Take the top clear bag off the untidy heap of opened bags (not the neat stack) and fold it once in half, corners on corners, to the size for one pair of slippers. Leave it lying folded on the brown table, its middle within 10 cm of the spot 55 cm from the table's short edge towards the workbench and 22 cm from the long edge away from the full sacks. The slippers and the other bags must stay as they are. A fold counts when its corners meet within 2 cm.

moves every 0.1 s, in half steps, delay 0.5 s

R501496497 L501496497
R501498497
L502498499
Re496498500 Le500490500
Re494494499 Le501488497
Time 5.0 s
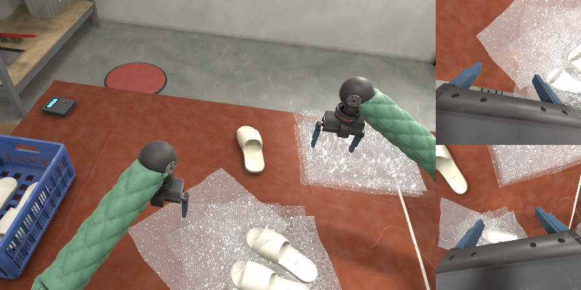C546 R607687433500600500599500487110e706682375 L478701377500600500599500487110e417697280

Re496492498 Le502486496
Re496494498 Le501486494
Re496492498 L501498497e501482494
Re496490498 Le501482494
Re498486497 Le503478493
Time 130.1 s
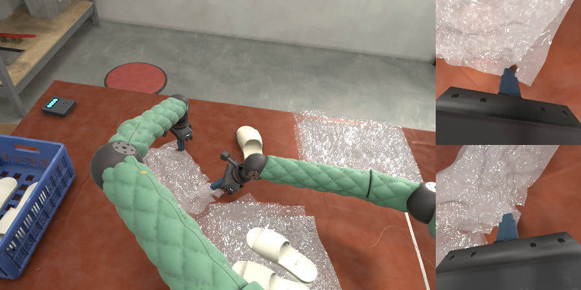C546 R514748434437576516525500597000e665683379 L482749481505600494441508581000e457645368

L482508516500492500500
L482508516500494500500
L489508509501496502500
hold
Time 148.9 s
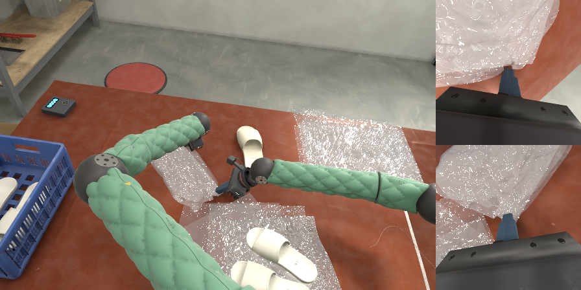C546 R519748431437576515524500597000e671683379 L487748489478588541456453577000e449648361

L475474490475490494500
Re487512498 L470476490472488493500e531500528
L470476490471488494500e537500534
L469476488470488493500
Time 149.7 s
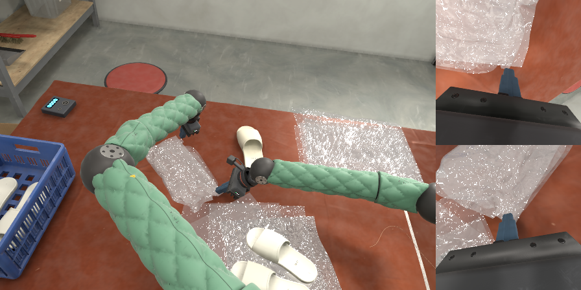C546 R519748431437576515524500597000e671682379 L482736488480597515445476580000e453644364

hold
hold
L501498502494500490514
L500498504487500480525
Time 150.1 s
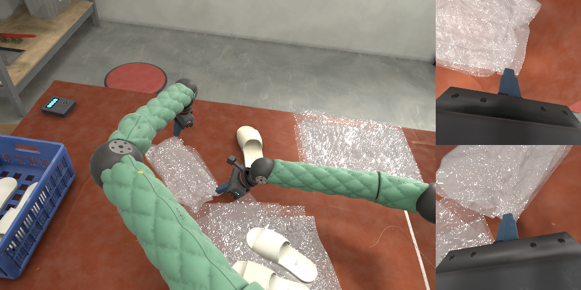C546 R519748431437576515524501597000e671683379 L476733487484599498439491579000e457644368

L500500504484502477500
L501498506485502479532
L500498504486502478500
L500498504486502478500
L503508501487500482500
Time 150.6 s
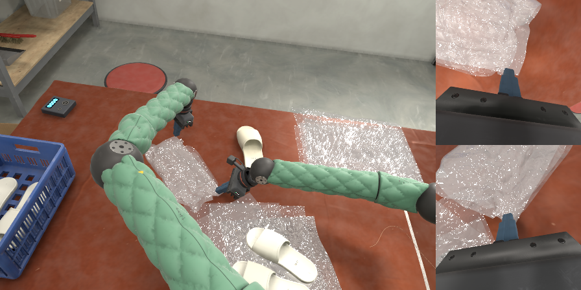C546 R519748431437576515524500597000e671683379 L477733487487599496439495579000e458644369

L506518494490500487500
L505522492493500488500
L505520492494498490500
L506518491494498494500
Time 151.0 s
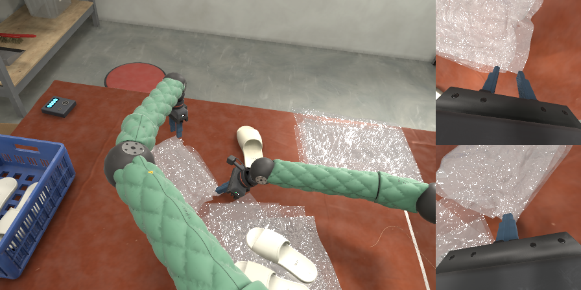C546 R519748431437576515524501597000e671683379 L476734489504599485441515579038e463650373

L505516492
L505516492e533522515
L505516490e528520515
L504516491e529522513
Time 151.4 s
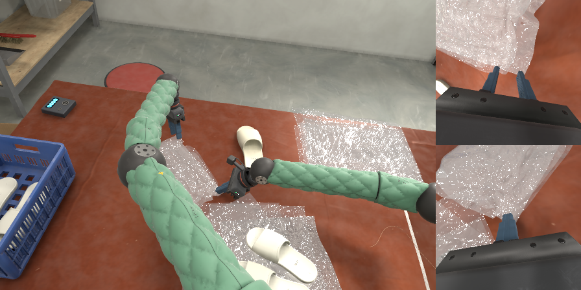C546 R519748431437576515524501597000e671683379 L477738489516596477444528578038e469655377

L505514492
L503508493
hold
L501496497
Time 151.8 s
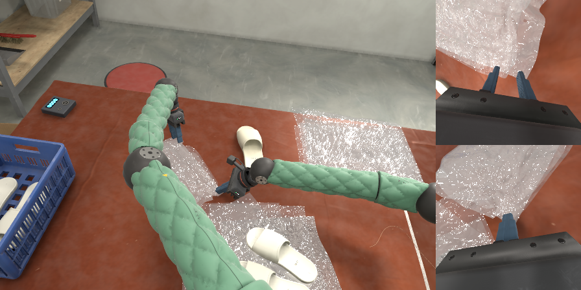C546 R519748431437576515524501597000e671683379 L478743488519595475444532577038e471658378

hold
hold
hold
L502494496
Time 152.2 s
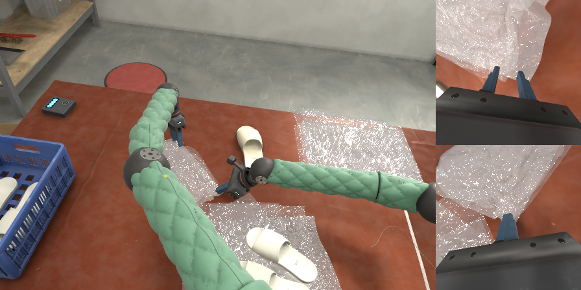C546 R519748431437576515524501597000e671682379 L478747487519595475444532577038e471659377

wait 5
L501496497500500500490
L501496497500500500490
L502496496500500500490
L502496496500500500497
hold
hold
L501496497501500502490
